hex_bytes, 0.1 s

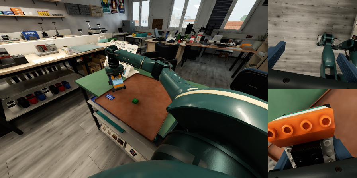R -125 348 543, 0 100 1, 90 -1 43, 63. L -407 276 -142, 0 100 1, 71 0 70, 110. Base. Head -44 37. Camera 1298, 0 60 80, 100 0 0

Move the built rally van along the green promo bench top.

80080080080080080083A8008008008008008000008208117F7800800
